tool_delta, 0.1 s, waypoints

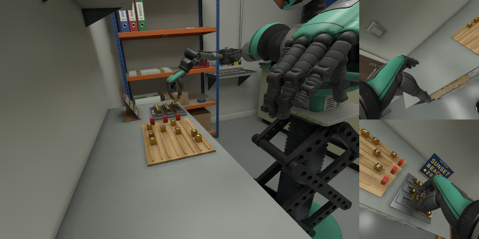R -40 224 869, -2 100 1, -97 -1 -24, 7, tips 15 31 124, 16 60 125, 6 45 63, -10 42 56, -22 41 51. L 178 82 243, 0 100 0, 98 0 20, 96, tips 15 12 123, 21 -106 124, 4 -106 125, -12 -107 122, -28 -104 102. Camera 317, -3 37 93, 100 8 0

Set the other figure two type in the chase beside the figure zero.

R459495524500500500493t502517495i503484494m500500500r501499500l501499500 L500500500501500500500
